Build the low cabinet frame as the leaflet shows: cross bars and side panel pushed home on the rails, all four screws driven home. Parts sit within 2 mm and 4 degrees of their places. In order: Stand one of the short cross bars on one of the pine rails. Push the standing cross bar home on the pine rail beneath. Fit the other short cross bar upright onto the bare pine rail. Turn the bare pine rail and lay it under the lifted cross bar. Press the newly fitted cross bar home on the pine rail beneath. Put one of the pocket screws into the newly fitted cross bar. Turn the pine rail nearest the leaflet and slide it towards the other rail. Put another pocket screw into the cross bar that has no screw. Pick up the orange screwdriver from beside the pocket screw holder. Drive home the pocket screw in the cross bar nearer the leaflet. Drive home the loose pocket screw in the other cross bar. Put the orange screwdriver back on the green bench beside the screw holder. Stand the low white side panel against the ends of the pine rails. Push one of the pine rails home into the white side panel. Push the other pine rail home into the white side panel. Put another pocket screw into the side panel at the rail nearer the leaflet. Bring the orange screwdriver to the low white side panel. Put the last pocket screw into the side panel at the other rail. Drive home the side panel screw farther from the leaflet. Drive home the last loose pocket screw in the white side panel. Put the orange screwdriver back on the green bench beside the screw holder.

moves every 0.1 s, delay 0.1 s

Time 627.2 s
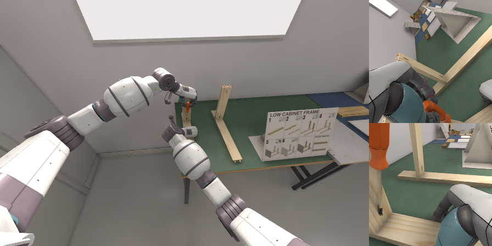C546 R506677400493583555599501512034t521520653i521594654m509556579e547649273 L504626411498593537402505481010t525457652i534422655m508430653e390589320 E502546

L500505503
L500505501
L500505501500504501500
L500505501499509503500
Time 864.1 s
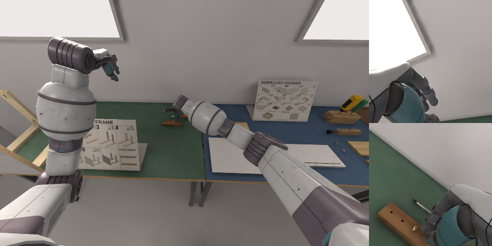C546 R486667424500600500491500600000t521552653i534565654m509565654e574607318 L416573402502591542530540413016t521460654i534424654m509424655e388623291 E502546

R500474500
R500477500
R500486501
Rt500502500i500499500
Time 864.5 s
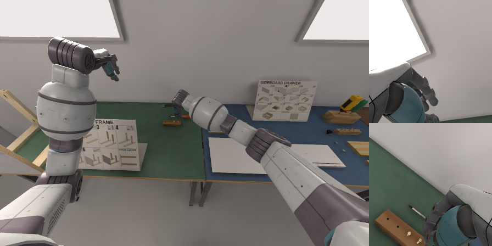C546 R487658424500600501491499600000t521552653i534565654m509565654e576604320 L416573402502591542530540413016t521460654i534424654m509424655e388623292 E502546

hold
hold
R500504498503499500500t500502499
R500510496505499501500t500499499i500501499m500502500
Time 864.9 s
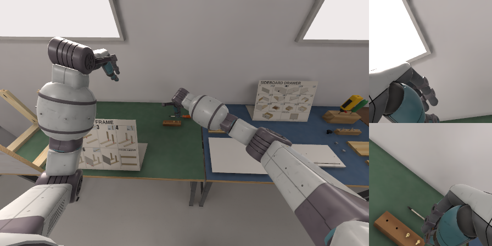C546 R487657424500600500491500600000t521552653i534566655m509565654e576603320 L416574402502591542530540413016t521460654i534424654m509424655e388623291 E502546

R501516496504500501500t500492500i500506500m500507501
R500516499t500488501i500508500m500510501
R500518500t500489501i500509501m500509501
R499520500i500506500m500505500e497504498
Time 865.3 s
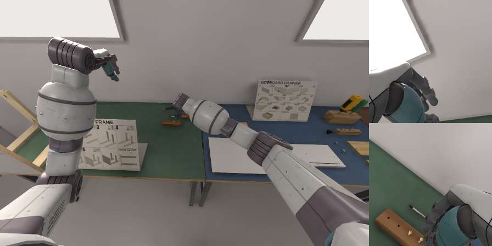C546 R487662423499600505491495599004t521547653i534570654m509571655e577607318 L416573402502591542530540413016t521460654i534424654m509424655e388623292 E502546

R500518500
R500513500
R500511499
R500509499
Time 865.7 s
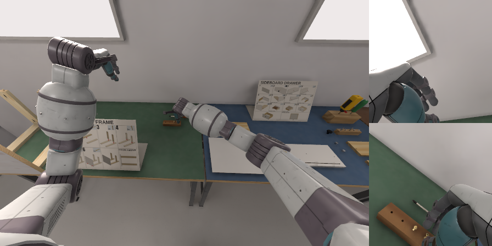C546 R487669423499600505491495599015t521540653i534576654m509576655e576609317 L416573402502591542530540413016t521460654i534424654m509424655e388623291 E502546

R500506500
R500505500
hold
R500501500
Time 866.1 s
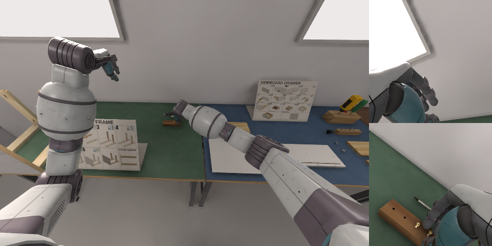C546 R487672423499600505491495599015t521540653i534576654m509576655e575610316 L416573402502591542530540413016t521460654i534424654m509424655e388623291 E502546

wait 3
Rt500503500i500499500m500498500
Rt500502500i499500500m500499500
Rt500505499i499498500m500498499
R500501500t500502500i500499500m500499500
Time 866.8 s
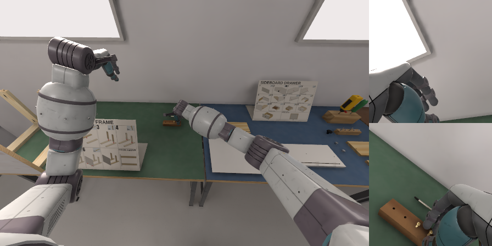C546 R486672423499600505491495599013t522542653i533576654m509575655e575610316 L416574402502591542530540413016t521460654i534424654m509424655e388623291 E502546

Ri501500500
Rt500503499i500499499m500498499
Rt500501500i500499500m500499500
Rt500501500i500496500m500496500
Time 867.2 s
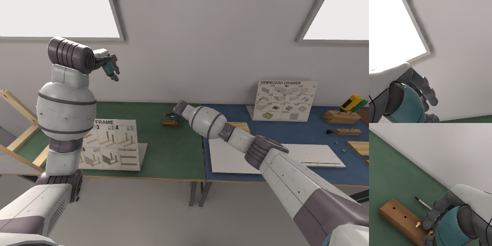C546 R486672423499600505491495599009t522544653i534574654m509573654e575610316 L416574402502591542530540413016t521460654i534424654m509424655e388623291 E502546

Rt500499500
Ri500496500m500495500
Ri500496500m500495500
Ri500496500m500495500
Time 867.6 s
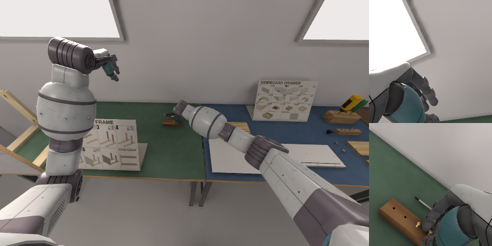C546 R486672423499600505491495599006t521544653i534570654m509569654e575610316 L416573402502591542530540413016t521460654i534424654m509424655e388623291 E502546

Ri500495500m500496500
Rt500501500i499500500m500500499
R500500500t500505499i499499499m500499499
Rt500506499i499499499m500499499
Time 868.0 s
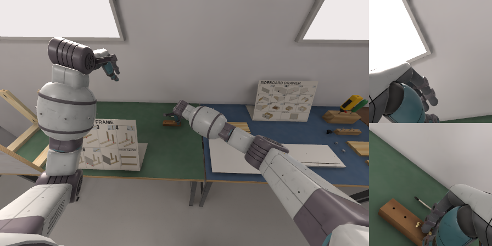C546 R486672423499600505491495599002t521544653i533567655m509565654e575610316 L416574402502591542530540413016t521460654i534424654m509424655e388623291 E502546

hold
hold
Rm500499500
hold
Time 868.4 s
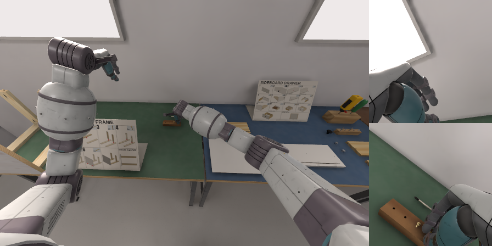C546 R486672423499600505491495599000t522548652i533566654m509564653e575610316 L416573402502591542530540413016t521460654i534424654m509424655e388623292 E502546

Ri500499500
hold
Rm500499500
hold
R500500500
R500498500
R500496500i500498500
R500494500t500502500
R500494500
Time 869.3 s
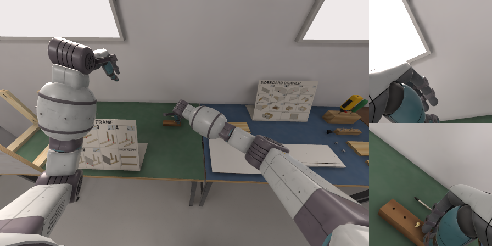C546 R487671423499600505491495599000t522548652i533566654m509563654e575610316 L416574402502591542530540413016t521460654i534424654m509424655e388623291 E502546

R500493500m500499500
R500491500t500502500i500499500
R500489500t500502499
R500487500t500503499i500498499
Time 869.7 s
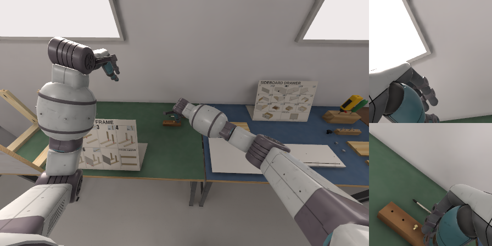C546 R487668423499600505491495599000t522549653i533565654m509563654e576609316 L416573402502591542530540413016t521460654i534424654m509424655e388623291 E502546

R499484500
R500485500
R500492501t500501500
hold
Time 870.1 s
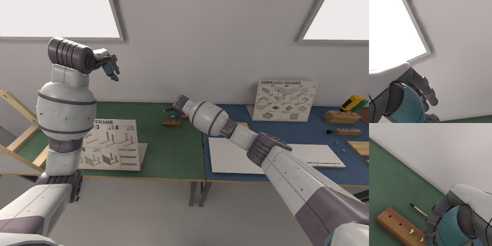C546 R486663423499600505491495599000t522550652i534564654m509563654e577607317 L416573402502591542530540413016t521460654i534424654m509424655e388623292 E502546

hold
R500499500
Ri500500501
Rt500495501i501509503m499497497
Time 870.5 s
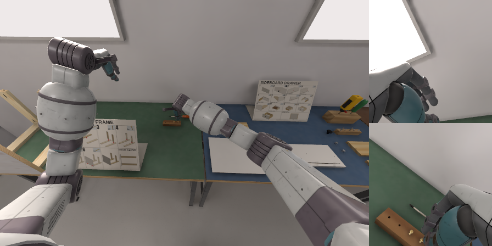C546 R486662423499600505491495599000t522549653i534564654m509563654e577607317 L416574402502591542530540413016t521460654i534424654m509424655e388623291 E502546

Rt499479504i499528505m498488482
Rt499463504i494550502m498485460
Rt501452500i490550498m500493450
Rt502460497i491535495m501503459
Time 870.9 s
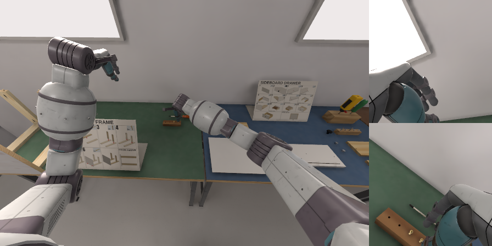C546 R486662423499600505491495599019t521531657i533590659m507551635e577607317 L416574402502591542530540413016t521460654i534424654m509424655e388623292 E502546

Rt501470495i493520495
Ri496510497
Rm501501498
hold
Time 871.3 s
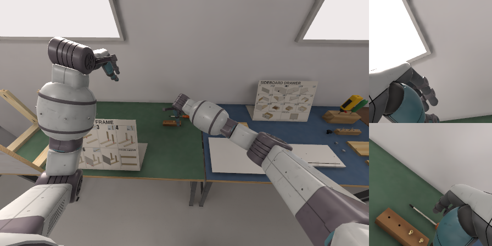C546 R486662423499600505491495599082t522489653i523629653m508554594e577607317 L416574402502591542530540413016t521460654i534424654m509424655e388623292 E502546

Rt499502501i499497501
Rt499506501i499495501
Rt500510501i500492501
Rt500512501i500490501
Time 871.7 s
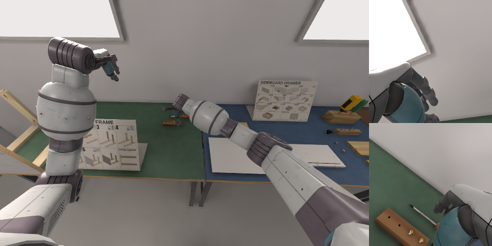C546 R486662423499600505491495599082t521488652i521626654m509554594e577607317 L416574402502591542530540413016t521460654i534424654m509424655e388623291 E502546

Rt500511500i500490500
Rt500507500i500490500
Rt500503499i500489500
Rt500501498i500489500
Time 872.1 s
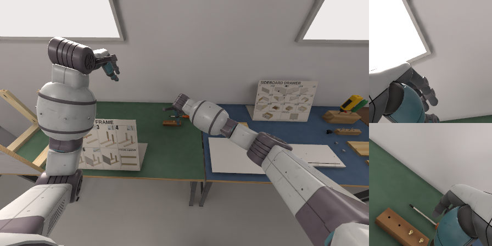C546 R486662423499600505491495599060t522503655i521613655m509554594e577607317 L416574402502591542530540413016t521460654i534424654m509424655e388623291 E502546

Rt500505500i500489500
Rt500508500i500489500
Rt500510500i500489500
Rt500510500i501489500
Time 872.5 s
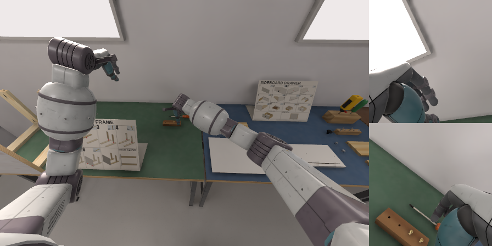C546 R486662423499600505491495599050t522506654i521600655m509554594e577607317 L416574402502591542530540413016t521460654i534424654m509424655e388623291 E502546

Rt500510500i501489500
Rt500511500i501489500
Rt500510500i501489500
Rt500510500i501495500
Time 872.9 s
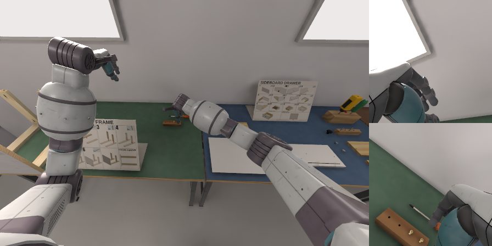C546 R486662423499600505491495599031t521518654i522586655m509554593e577607317 L416574402502591542530540413016t521460654i534424654m509424655e388623291 E502546

Rt500510500i501495500
Rt500511500
Rt500511500i500497500
Rt500503499i500496499m500500498
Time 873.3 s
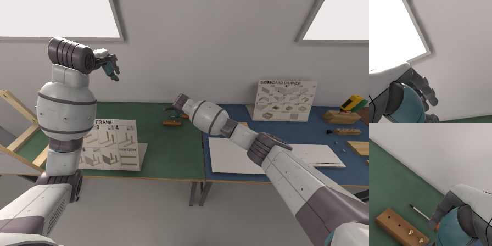C546 R486662423499600505491495599016t522531654i524579655m509554593e577607317 L416574402502591542530540413016t521460654i534424654m509424655e388623291 E502546

Rt500500499i500499500m500500499
Rt500502500
Rt500503500i500500501
Rt500505499i500497499m500500497
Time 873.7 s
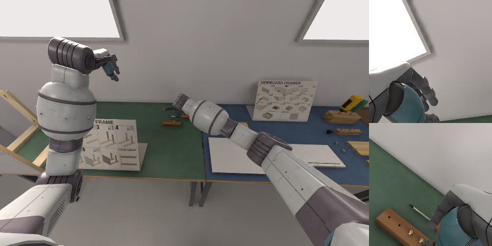C546 R486662423499600505491495599010t521535653i524577655m509554592e577607317 L416574402502591542530540413016t521460654i534424654m509424655e388623291 E502546

Rt500501500i500501500m500500501
Rt500501500i500501500
R503501500499500499500e502496502
R509502499496500499500e505494502
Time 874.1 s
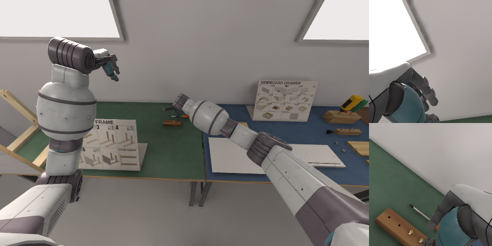C546 R486662423499600505491495599007t522538653i524577655m509554593e577607317 L416574402502591542530540413016t521460654i534424654m509424655e388623291 E502546

R512502498495500500500
hold
R503502499
hold
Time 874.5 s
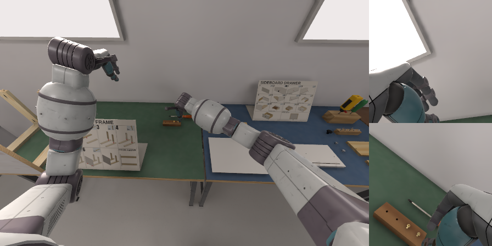C546 R490663422499600500491500600007t522539653i524577655m509554593e579606318 L416574402502591542530540413016t521460654i534424654m509424655e388623291 E502546

hold
hold
hold
hold
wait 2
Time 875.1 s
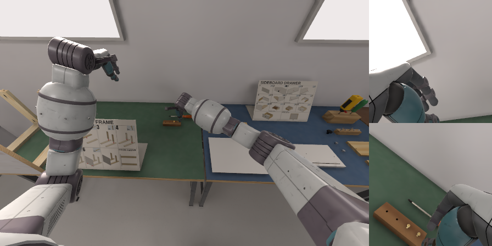C546 R490663422499600500491500600007t522539653i524577655m509554593e579606318 L416574402502591542530540413016t521460654i534424654m509424655e388623292 E502546

R501500500
hold
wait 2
R493507502
R487514505
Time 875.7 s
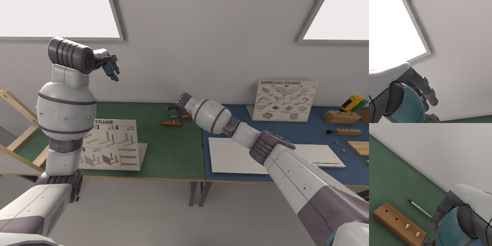C546 R490663422499600500491500600007t522539653i524577655m509554593e579606318 L416574402502591542530540413016t521460654i534424654m509424655e388623291 E502546

R488518504
R495515502500500499500
R500513500
R501510500
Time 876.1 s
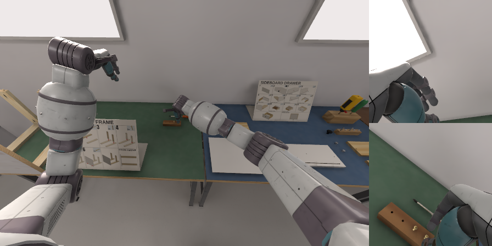C546 R487669424500600500491500600007t522539653i524577655m509554593e574607318 L416574402502591542530540413016t521460654i534424654m509424655e388623291 E502546

R501507500
R500504500
hold
hold
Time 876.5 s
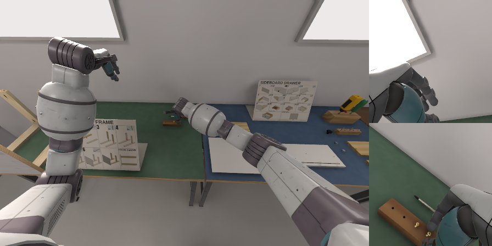C546 R487672424500600500491500600006t522539653i524577655m509554593e573608317 L416573402502591542530540413016t521460654i534424654m509424655e388623292 E502546

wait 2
Rt500502500i500498500
R499502500i500497499m500500499
Rt500505499i501494499m500499496
Rt500505499
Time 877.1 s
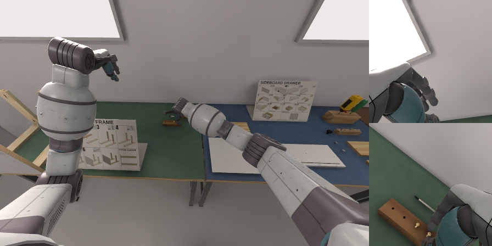C546 R487672424500600500491500600004t522540653i524576655m509554593e573609317 L416574402502591542530540413016t521460654i534424654m509424655e388623292 E502546

Rt500503499m500499496
Rt500502499i500497499m500500496
Rt500502500i500497499m500500496
Rm500500496
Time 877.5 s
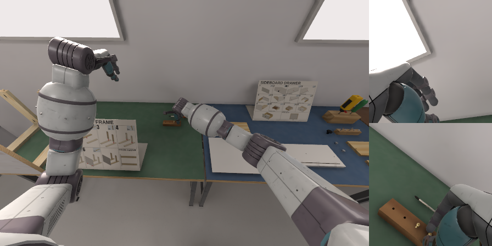C546 R486672424500600500491500600000t522544652i524572654m509553587e573609317 L416574402502591542530540413016t521460654i534424654m509424655e388623291 E502546

Rm500500496
Ri500498500
Rt500501500m500501497
hold
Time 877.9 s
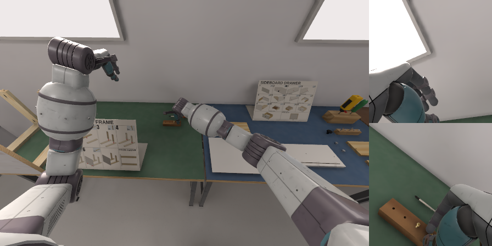C546 R486672424500600500491500600000t522545652i524570654m509554583e573609317 L416574402502591542530540413016t521460654i534424654m509424655e388623292 E502546

Rt500502499i500497499m500501498
Rm500501499
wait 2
R500499500
R500497500
R500495500t500501500
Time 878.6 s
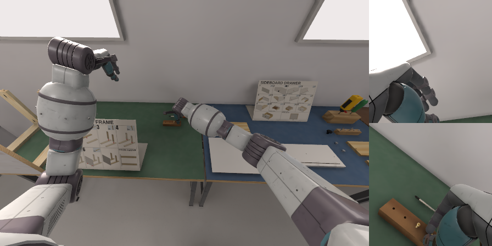C546 R486672424500600500491500600000t522546652i525570654m509555581e573609317 L416574402502591542530540413016t521460654i534424654m509424655e388623292 E502546

R501494500t500499501i500499500m500500501
R500493500i500501501m500500502
R500492500m500500503
R499489500i500501500e504494503
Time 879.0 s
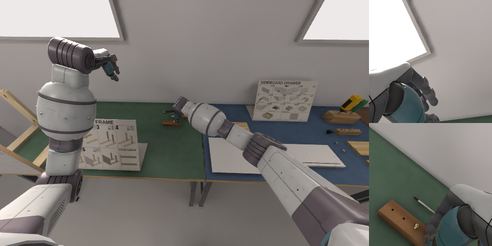C546 R487670424500600500491500600000t522546652i525569654m509555582e573608318 L416573402502591542530540413016t521460654i534424654m509424655e388623292 E502546

R500487500t500501500i500498500
R500483500t500501501i500499501m499499510
R501481500t500502501i500498501
R500485500t499503501i500497501
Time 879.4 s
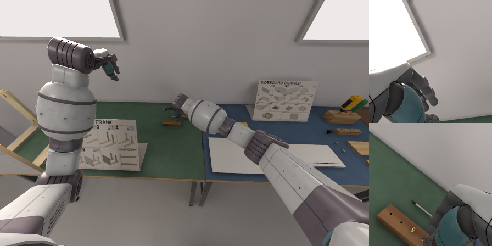C546 R486665424500600500491500600000t522546653i525569655m509555585e575606319 L416573402502591542530540413016t521460654i534424654m509424655e388623291 E502546

Rt499504500i500496500
Rt500501499i501498499
Rt500505498i501493498m500500498
Rt501507498i501492498m501499496
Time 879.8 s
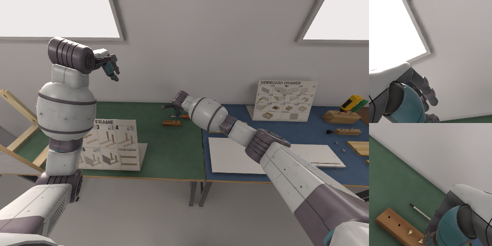C546 R486661424500600500491500600000t521549653i525566656m508554593e575605319 L416574402502591542530540413016t521460654i534424654m509424655e388623291 E502546

Ri501494499
Rt500496502i499508502
Rt500478504i497530504m500500501
R500501500t498455503i497547502m499501502
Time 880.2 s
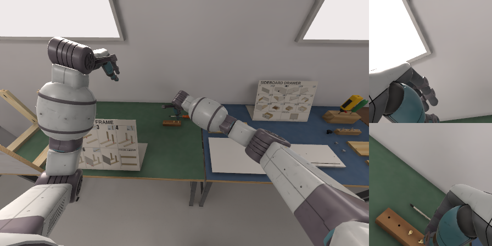C546 R486661424500600500491500600000t521549653i525566656m509553590e575605319 L416573402502591542530540413016t521460654i534424654m509424655e388623292 E502546

Rt501450500i498548498m499501503
Rt501460496
Rt501475495i499522495
hold
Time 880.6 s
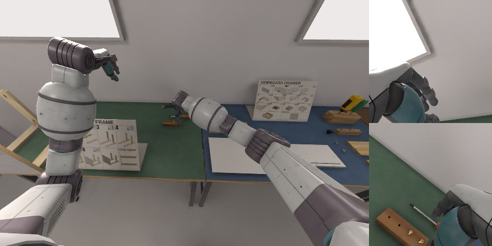C546 R486661424500600500491500600066t521499655i522618656m508554592e575605319 L416573402502591542530540413016t521460654i534424654m509424655e388623291 E502546

Ri500507498
hold
Lt500504501i500494502m500502498
Lt500518503i498478504m499514486
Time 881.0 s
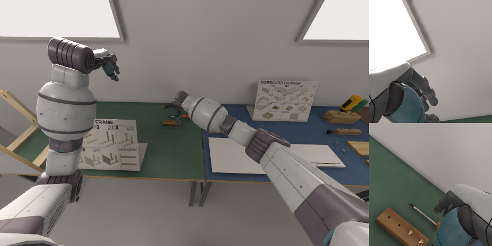C546 R486661424500600500491500600084t521487652i522628653m508554592e575605319 L416573402502591542530540413016t521460654i534424654m509424655e388623291 E502546

Lt499537502i493461502m498522464
Lt500545498i490460498m499521452
Lt500536496i491468495m500507459
Lt501521495i494483495m501501476
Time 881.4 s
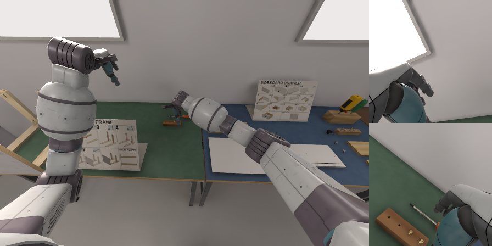C546 R486661424500600500491500600085t521487652i522629653m508554592e575605319 L416573402502591542530540413055t521493656i528388657m507446620e388623291 E502546

Lm501500490
Lt500503499m501500494
Lm501499496
R500500500501499499500t500502501i500498501 Lt500494501i499509502
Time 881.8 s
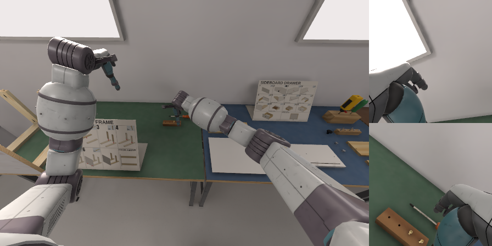C546 R486661424500600500491500600085t521487652i522629653m508554592e575605319 L416573402502591542530540413083t522513652i522371653m508447596e388623291 E502546

R498501500503496496500t500505501i499495501 Lt500490501i499513502m500499499
R496502499506492492500t500508501i499492501 Lt500488501i499515502
R493503499509488488500t500511501i500491501 Lt500489500i500512500
R493503499512486485500t500512500i500493499 Lt500489500i500511500
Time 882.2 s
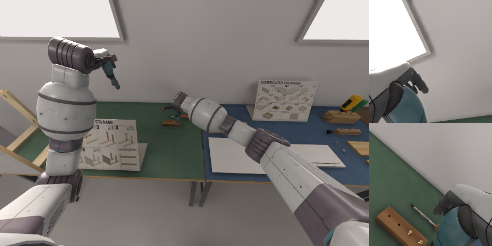C546 R486661424505600504485497599077t521490653i521621655m508554592e575604320 L416573402502591542530540413069t521504653i521383655m509446593e388623291 E502546

R493504499513485484500i500496498 Lt500489500i500511496
R493505499513485484500t500504499 Lt500490499i501511491
R493505499512484484500t500501498i500497499 Lt500490494i502511486
R493504499512484484500t500504500i500494500e501494503 Lt502488485i503509484
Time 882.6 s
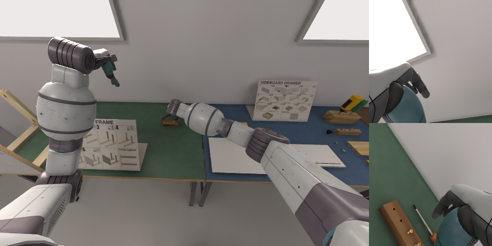C546 R484663424524594524464486592060t521503654i521612655m508554592e575603320 L416574402502591542530540413048t522491653i522399651m509446593e388623291 E502546

R494505499513485484500t500508500i500490497e502494503 Lt502489481i502509489
R494505499513485484500t500509499i501489491 Lt502493487i502509495
R494507498512484484500t501510492i502490485 L500501500t500494493i501510499
R495505499512484484500t502511486i503491483 Lt500493498i501511500
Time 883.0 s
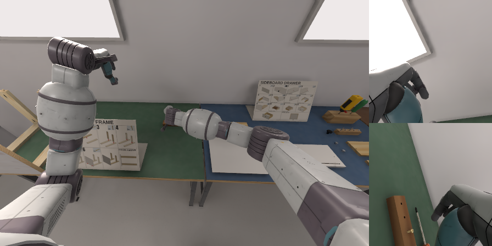C546 R482664425537581546441481579048t521509653i522601651m508554592e575601321 L416574402502591542530540413028t524477635i525411635m509446593e388623291 E502546

R495505499513484484500t502510483i502491489 Lt500490499i501510500
R496506499512485485500i502491495 Li501505500
R497505500510488487500t501506492i502490499 Lt500493500i500504500
R498503501507491491500t500508497i501489500 Lt500492500i500502500
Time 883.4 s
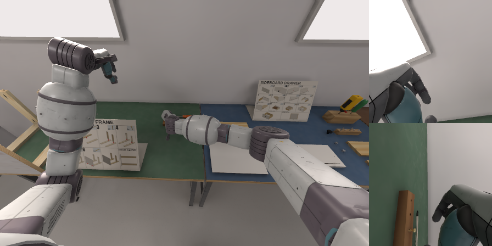C546 R480665425540562567422485561029t524522637i525589635m508554592e576601321 L416574402502591542530540413013t524468633i526423635m509446593e388623291 E502546

R498502500t500510498i501489500 Lt500501500
R499501500501498499500t500508499i500495500 Lt501499498i501506497m500500498
Rt500507500i500496500 Lt500502500i500501500m499500500
Rt500507500 Lt500497500i500499500m500500501
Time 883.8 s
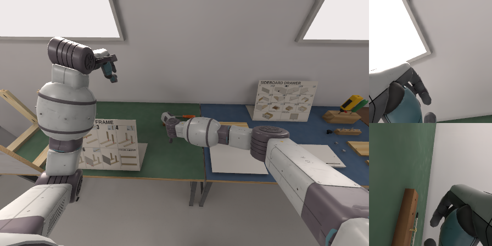C546 R479666426539554574416488553013t524532633i526577635m508554592e576601321 L416573402502591542530540413008t524464633i527425635m509446593e388623291 E502546

Rt500501500i500499500 Lt500496501m500500501
Rt500498499i500497499m500500499 Lt500498500i500499500
Rt500499500i500499500m500500501 Lt501495498i501506498m500500497
Rt500503500 Lt500498500i500500501m500500499
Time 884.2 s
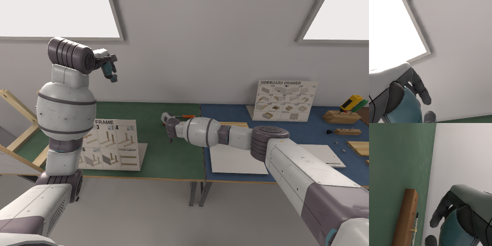C546 R479666426539554574416488553008t524536633i526576635m508554592e576601321 L416574402502591542530540413005t524461633i527425635m508446593e388623291 E502546

Li500498501m500500501
Rt500505500 Li499496501m500500502
Rt500501499i500498499m500500499 Lm500500501
Rt501500500i500501500 L501499499
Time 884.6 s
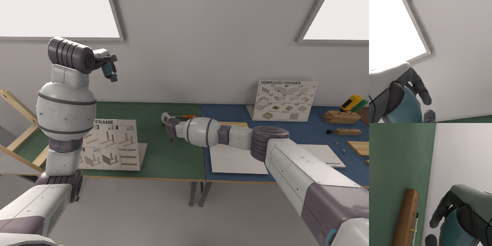C546 R479666426539554574416488553005t524539633i527575635m508554593e576601321 L416574402502591542530540413003t524459633i527425635m508446593e388623291 E502546

Rt500501500m500501500
Ri500501500
Rt500502500m500500501
hold
